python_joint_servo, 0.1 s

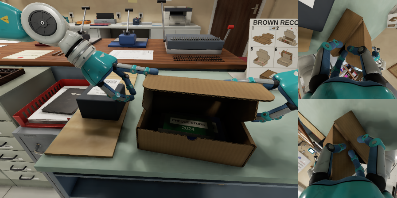R joints 55 50 -65 94 -85 46 35, 489 -118 841, 11 64 -76, -98 -5 -19, 11, tips 0 -13 123, 39 0 123, 0 11 123, -96 0 108. L joints 46 63 -60 112 -93 40 49, 444 161 860, 21 -66 -72, 98 10 19, 3, tips 0 8 123, 24 0 124, 0 -8 123, -95 0 110. Torso joints 436. Base. Head 17 33. Camera 162 27 1049, 80 24 -55, 29 -96 0
right.servo_j([0.963, 0.881, -1.139, 1.648, -1.488, 0.801, 0.611])
right.gripper.move(0.011)
right.move_thumb(0.000, -0.013, 0.123)
right.move_index(0.039, 0.000, 0.123)
right.move_middle(0.000, 0.011, 0.123)
right.move_ring(-0.096, 0.000, 0.108)
left.servo_j([0.808, 1.097, -1.055, 1.946, -1.627, 0.692, 0.852])
left.gripper.move(0.003)
left.move_thumb(0.000, 0.008, 0.123)
left.move_index(0.024, 0.000, 0.124)
left.move_middle(0.000, -0.008, 0.123)
left.move_ring(-0.095, 0.000, 0.110)
torso.move(0.436)
base.move(0.000, 0.000, 0.000)
head.move(0.297, 0.581)

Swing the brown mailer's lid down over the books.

right.servo_j([0.992, 0.890, -1.175, 1.687, -1.575, 0.803, 0.699])
right.gripper.move(0.010)
right.move_thumb(0.000, -0.012, 0.123)
right.move_index(0.040, 0.000, 0.123)
right.move_middle(0.000, 0.012, 0.123)
right.move_ring(-0.095, 0.000, 0.109)
left.servo_j([0.825, 1.175, -1.076, 2.159, -1.876, 0.779, 1.266])
